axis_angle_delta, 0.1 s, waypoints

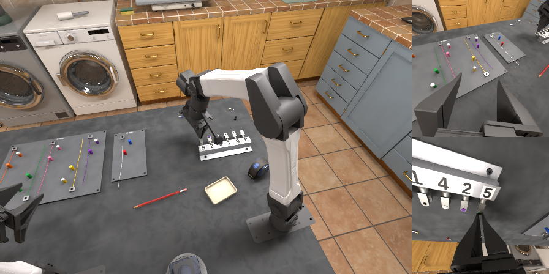R 419 -153 47, 25 11 -96, -40 92 0, 7. L 304 366 110, 69 -51 -52, -63 -77 -7, 75. Camera -86 -22 642, 63 -19 -76, -29 -96 0

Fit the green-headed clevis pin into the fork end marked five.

right position: 0.0 0.0 -0.4; rotation: 0.42 0.90 -0.12 0.3; gripper: 0.0
